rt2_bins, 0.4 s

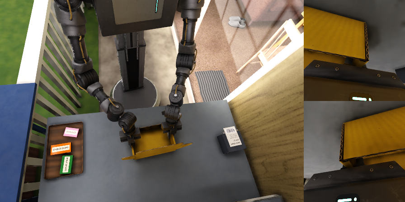R 592 -160 31, 45 -3 -89, 7 100 0, 9. L 607 80 31, 46 -3 -89, 7 100 0, 9. Base. Camera 742 -162 1023, -36 18 -91, 28 96 8

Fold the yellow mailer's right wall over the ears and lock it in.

0 141 92 122 128 127 124 238 144 92 122 129 128 124 239 128 128 128
